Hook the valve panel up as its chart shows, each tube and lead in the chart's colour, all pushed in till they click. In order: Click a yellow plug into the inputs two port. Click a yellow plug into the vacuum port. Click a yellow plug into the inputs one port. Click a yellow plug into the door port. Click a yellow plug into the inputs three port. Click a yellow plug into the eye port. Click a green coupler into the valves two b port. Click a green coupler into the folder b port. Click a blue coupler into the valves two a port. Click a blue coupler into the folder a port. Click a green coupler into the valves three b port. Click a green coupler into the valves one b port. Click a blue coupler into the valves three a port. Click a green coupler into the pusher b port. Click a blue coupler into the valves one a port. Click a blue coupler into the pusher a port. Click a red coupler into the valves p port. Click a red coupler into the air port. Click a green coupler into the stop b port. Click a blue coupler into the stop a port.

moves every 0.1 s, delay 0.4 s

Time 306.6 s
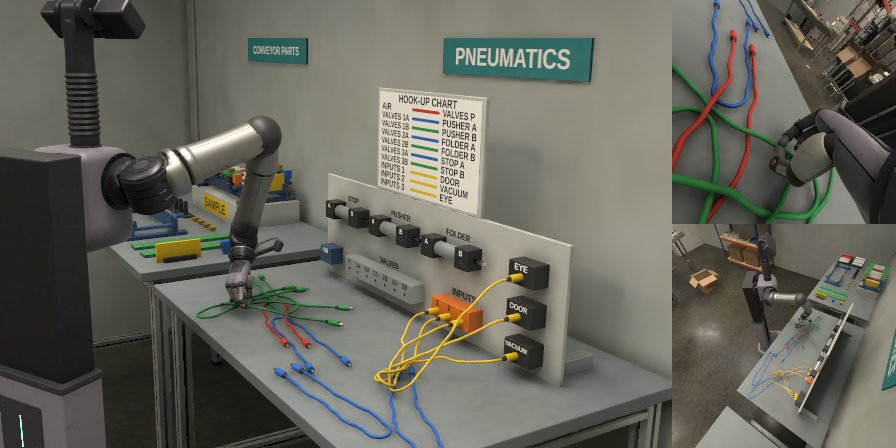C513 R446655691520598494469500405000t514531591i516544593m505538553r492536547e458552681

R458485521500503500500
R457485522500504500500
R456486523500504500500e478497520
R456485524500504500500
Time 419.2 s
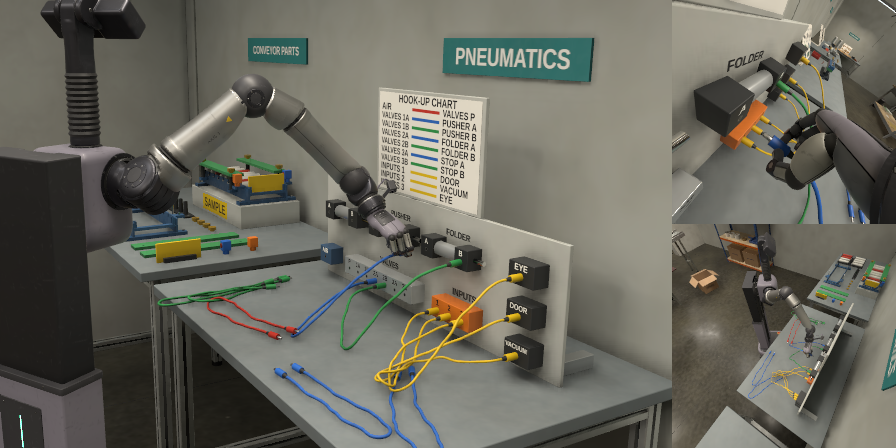C513 R539616658530594516546500411004t515527590i515547592m505539552r491537547e457529654

hold
R500499501
R502499502499499501500
R504499503499499502500
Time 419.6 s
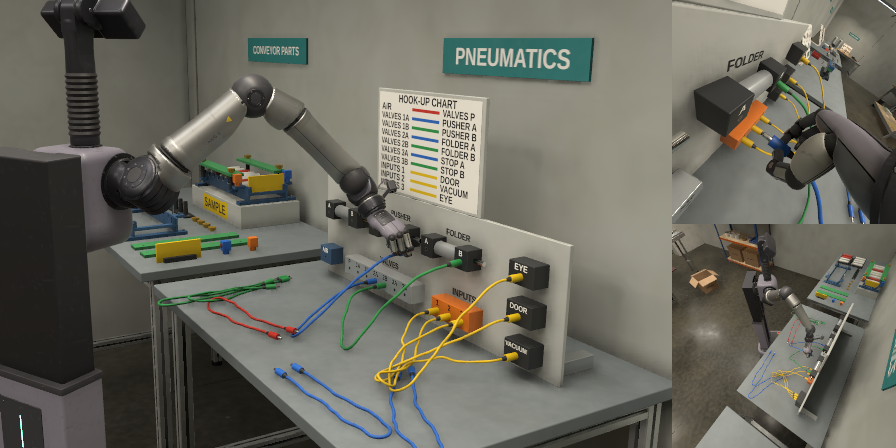C513 R539616658530594516546500411004t515527590i515547592m505539552r491537547e457529654

R505499503498499502500
R506499503499499502500
R505499503499499502500
R505498503499499502500
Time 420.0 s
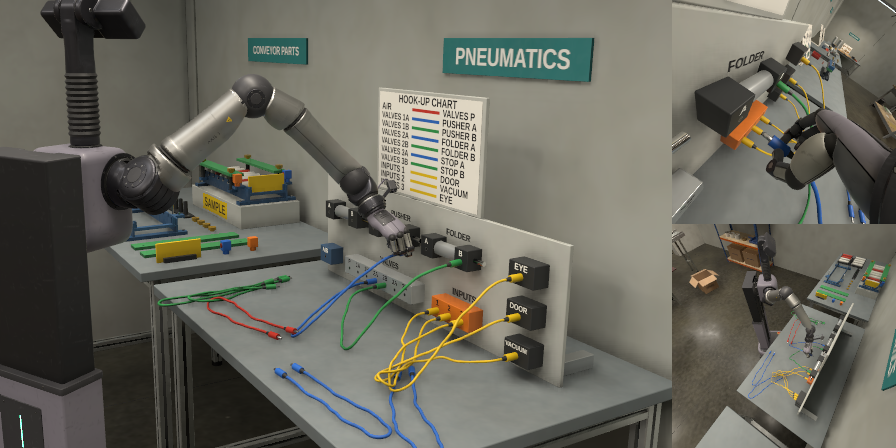C513 R539616658530594516547500412004t515527590i515547592m505539552r491537547e458529653

R505498503499499502500
R505498503499499502500
R505499504
R505499503499499501500
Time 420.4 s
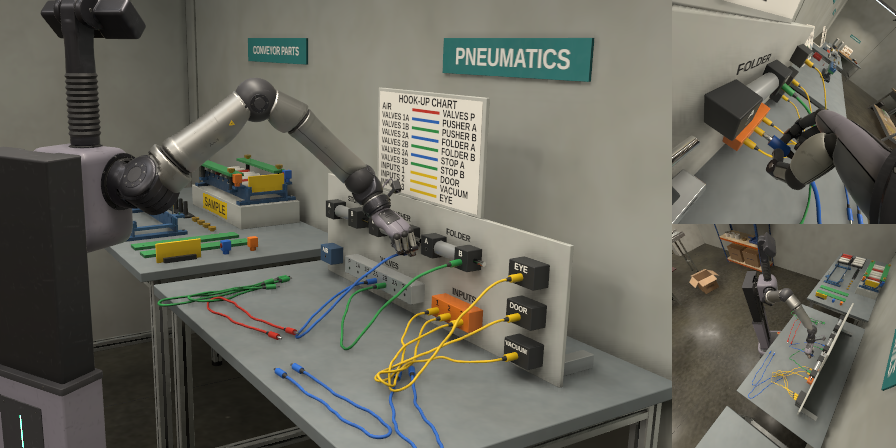C513 R541616659527595515548500412004t515527590i515547592m505539552r491537547e459531653

R505499503
R504499503
R504499503
R504499504
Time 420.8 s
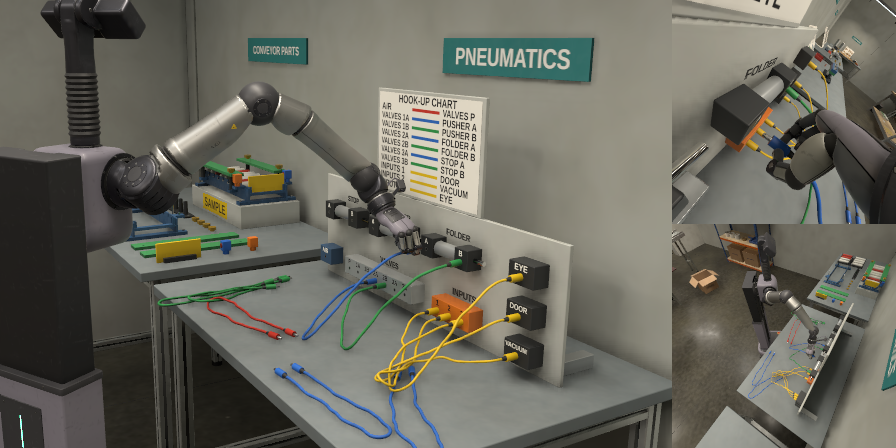C513 R543616660525596514549500413004t515527590i515547592m505539552r491537547e461533652

R505499504
R505499504
R504499503
R503499503t500512495i503487492m500499501
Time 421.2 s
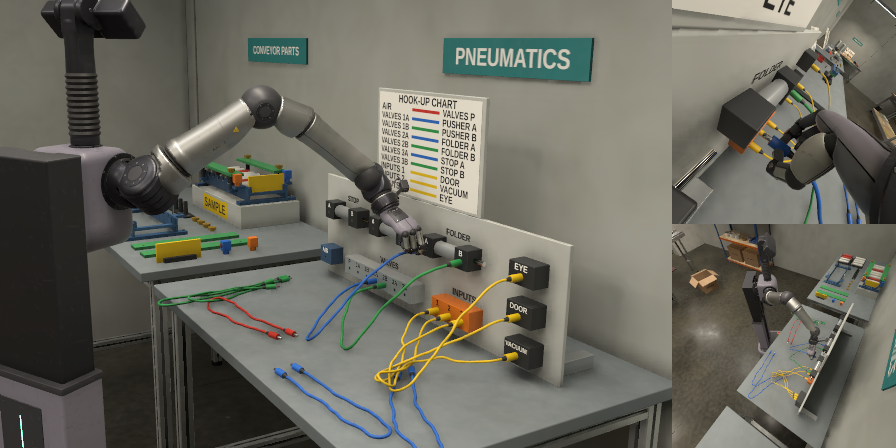C513 R545616661524596513549500413004t515527590i515547592m505539552r491537547e462535652

R503499503t501515493i504485490
R503499503t502517491i504483487
Rt503519489i505481485
Rt504521488i505480484
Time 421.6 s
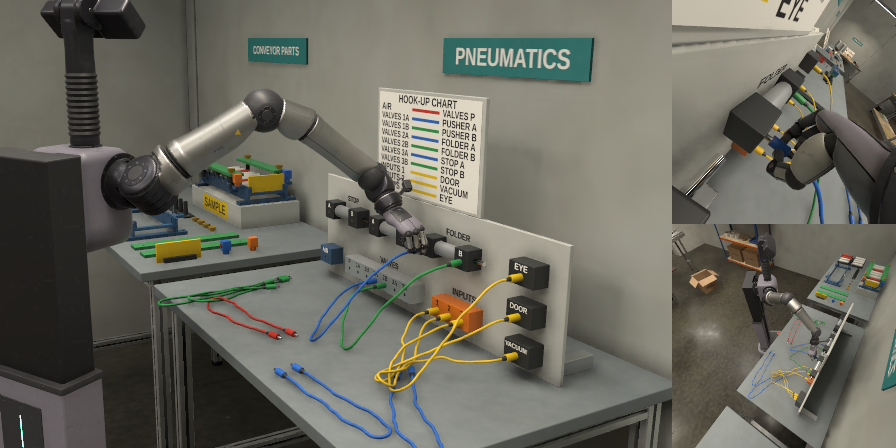C513 R547616662524596513549500413003t514527590i515547592m505538552r491537547e463536653

Rt504523486i505479482
hold
R501499504
R501498507500500499500i505478482
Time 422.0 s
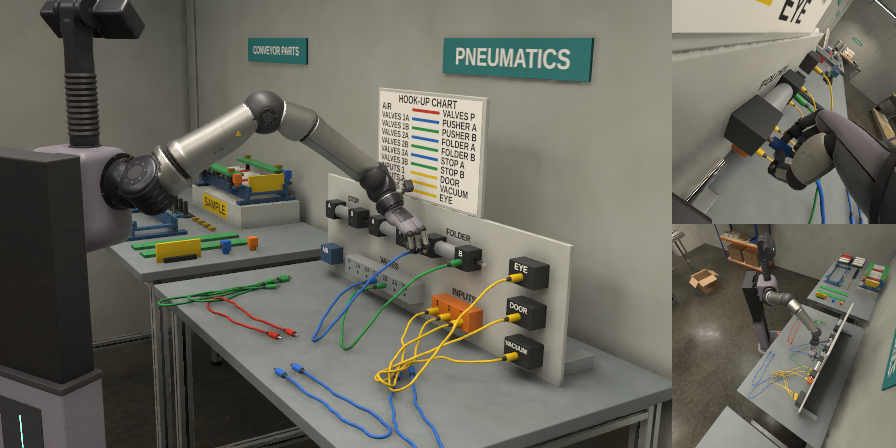C513 R548616662524596513549500413002t513528590i516547591m505538553r491537547e463537653

R502498510501500499500
R503498512501500498500
R505498513501499498500e501504508
R506499514501499498500
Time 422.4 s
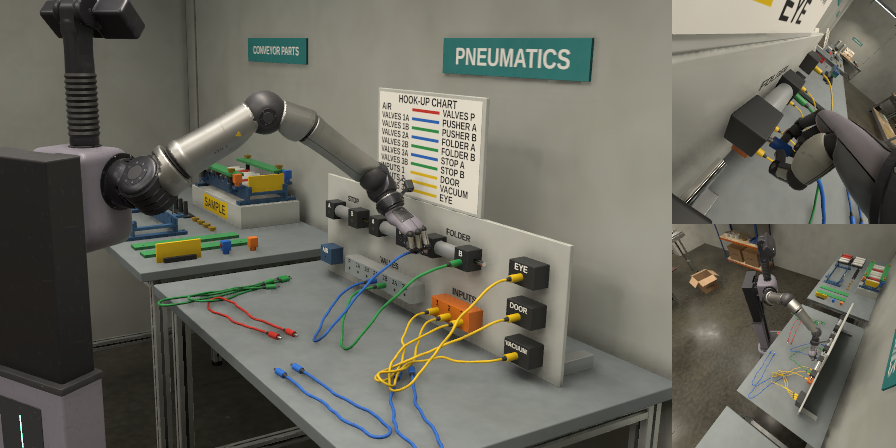C513 R548616662524596513549500413002t512528590i516547591m505538553r491537547e463537653

R507499514
R506499514
R504499513
hold
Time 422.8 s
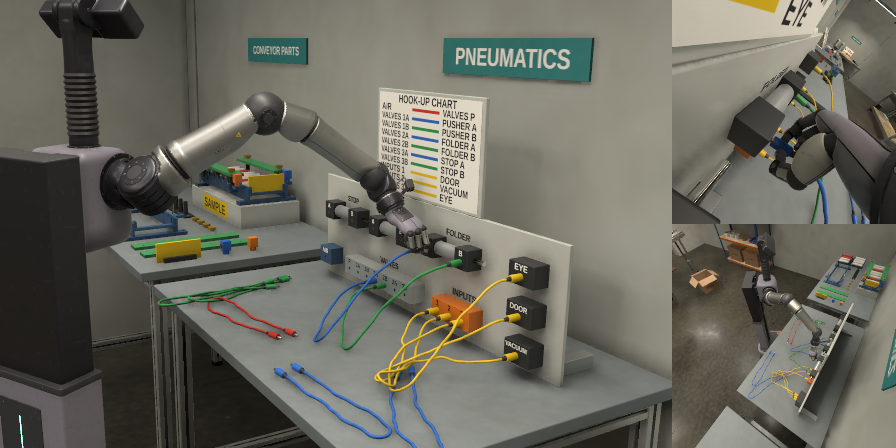C513 R548616663526596514548500412002t512529589i515548591m505538553r491537547e463538655

hold
R503499511t505518489i505480486
R502499510t502508496i502490495
R501499508t500499500i500499500
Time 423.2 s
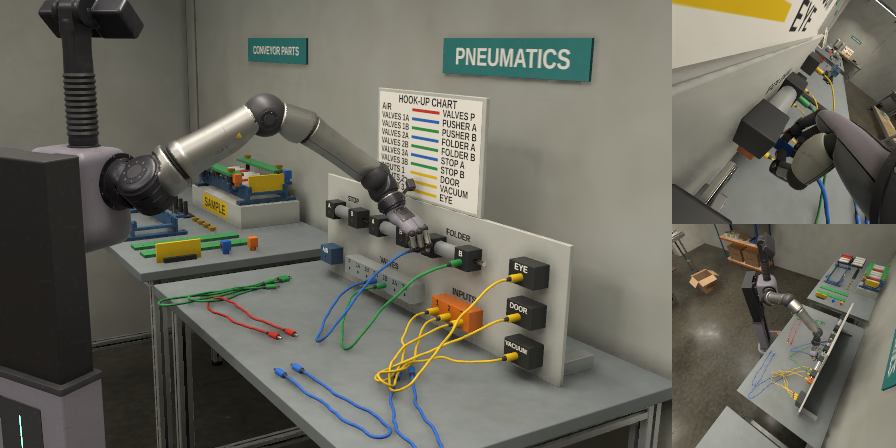C513 R549616664527595514548500412001t512530589i515549592m505538553r491537547e464539655

R500499506t500498500i500501500
R498499502t500496500i500500499
R495499498t500495500i500500498
R492496495t500491502i499506498m500499503r500499503
R489494493t501493501i499507498m500499506r500499504
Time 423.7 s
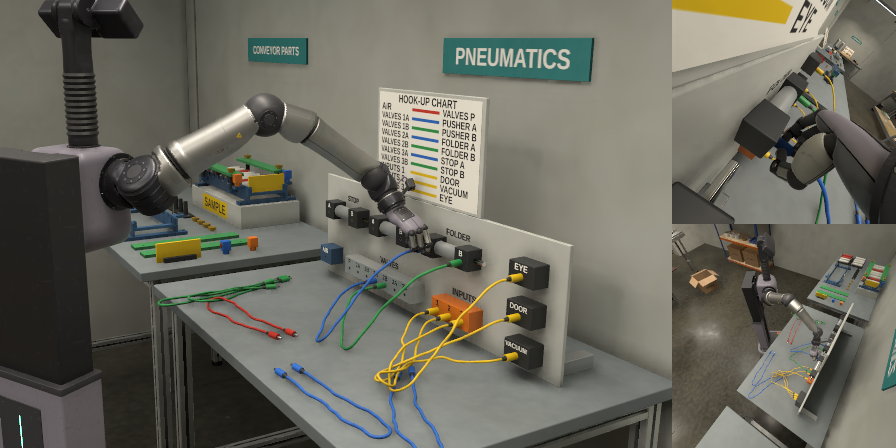C513 R549615665527595515548500412003t512530589i515552593m505538553r491537547e464538655

R485491491m500499506r500499504
R482487490i500501500m500500505r501499504
R478482489t501499501m500500504r501499504
R473478489500501499500r500499504
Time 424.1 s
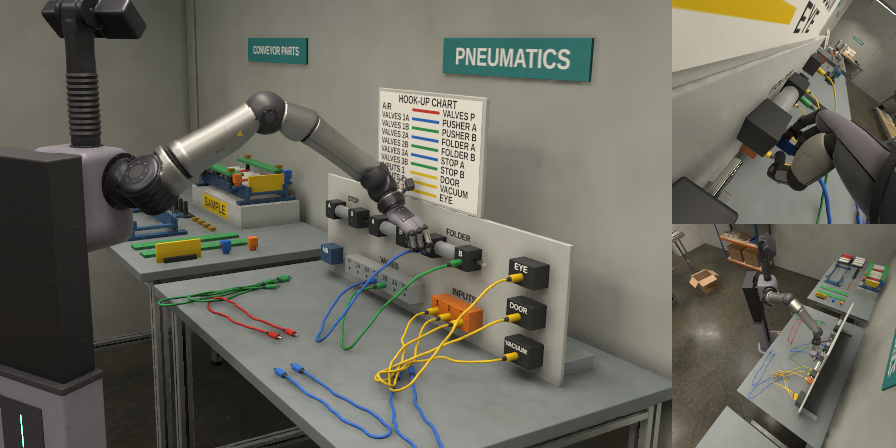C513 R548615664527595515549500413012t512522590i514557592m505537555r491536548e462536654

R467480496e475472500
R462487506500502499500
R458499521501503499500
R455509533501503498500
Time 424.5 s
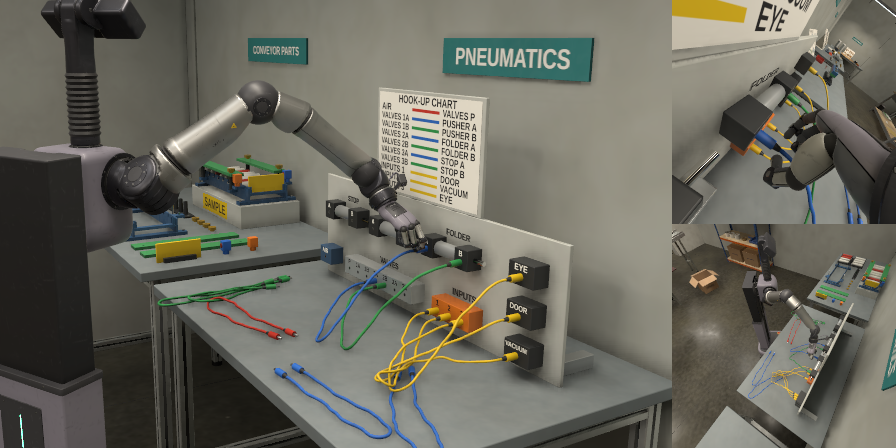C513 R542611661527595515549500413016t513519590i514560591m505536561r492534554e457528651

R453516541501504498500
R452517545501504497500e477498541
R452517546501504497500e476500540
R451515547502503497500e475502538
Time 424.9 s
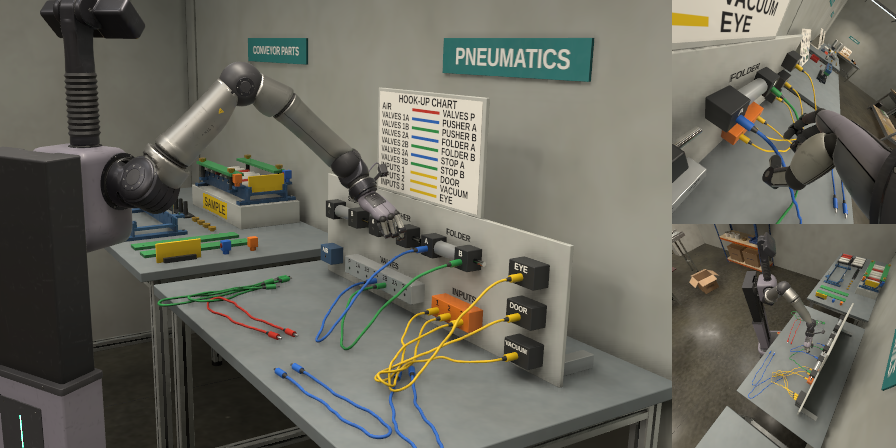C513 R528608665530594515546500411017t514519591i514560591m505536562r491534555e449521656

R451513547502503498500e475503534
R451511546502504498500
R451510546501504498500
R450510547501504498500
